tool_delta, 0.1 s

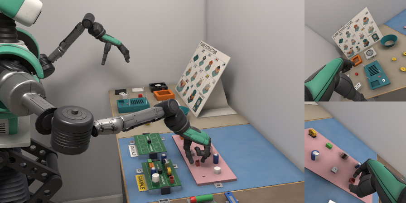R 124 590 1032, 0 100 0, 99 1 15, 11, tips 16 28 125, 15 65 126, 7 43 74, -10 40 66, -22 39 60. L -190 389 1623, 0 100 0, -95 0 -32, 96, tips 15 12 123, 21 -106 124, 4 -106 125, -13 -107 122, -28 -104 102. Base. Camera 622, -1 35 94, 100 4 0

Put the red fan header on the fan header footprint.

R500500505500500500491t500506500i501494500m500500499r500501499l500500500 L500500500 B500500500
